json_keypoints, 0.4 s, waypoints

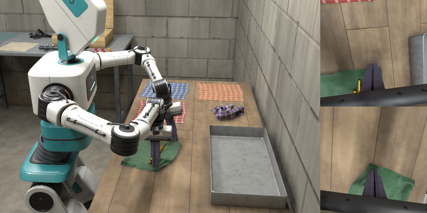R 402 -111 24, 0 0 -100, -100 9 0, 2. L 488 101 25, 26 -2 -97, 96 -9 26, 2. Base. Camera 432 -1441 876, -1 91 -41, 100 1 0
{"right": {"points": [401.9, -110.4, 144.3, 412.9, -111.7, 24.4, 391.2, -109.6, 24.3]}, "left": {"points": [456.5, 104.0, 141.0, 498.1, 100.2, 28.0, 477.2, 102.1, 22.3]}, "base": [0.0, 0.0, 0.000]}

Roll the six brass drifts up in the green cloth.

{"right": {"points": [414.2, -114.0, 168.9, 424.1, -114.7, 48.9, 404.3, -112.7, 48.9]}, "left": {"points": [463.0, 105.5, 156.8, 503.3, 101.6, 43.4, 484.1, 103.3, 38.2]}, "base": [-0.4, 0.0, 0.000]}
